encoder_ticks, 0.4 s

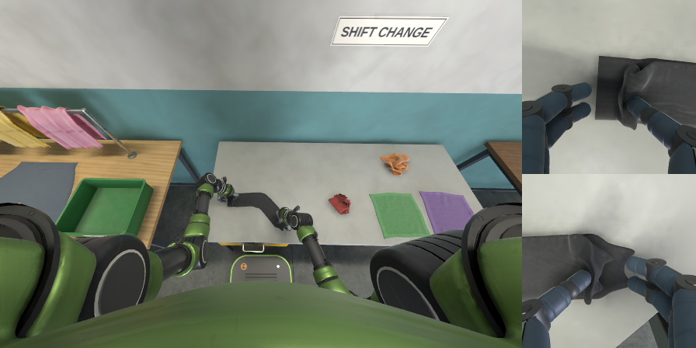R joints -13 -21 95 27 -40 137, 347 -124 832, 0 0 -100, -76 -65 0, 37, tips 0 -27 146, 12 26 146, -12 26 147. L joints 5 6 69 41 -79 80, 484 188 832, 0 0 -100, 8 -100 0, 36, tips 0 27 145, 12 -26 146, -12 -26 146. Torso joints 807. Base. Head 0 60. Camera 99 0 1796, 50 0 -87, 0 -100 0
1896,1806,3133,2354,1588,3611,37,0,-27,146,12,26,146,-12,26,147,2109,2118,2834,2512,1147,2954,36,0,27,145,12,-26,146,-12,-26,146,807,0,0,2048,2048,2731

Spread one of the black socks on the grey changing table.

1894,1793,3183,2335,1554,3638,36,0,-27,146,12,26,146,-12,26,147,2109,2105,2890,2507,1114,2982,36,0,28,145,12,-27,146,-12,-26,146,807,0,0,2048,2047,2731
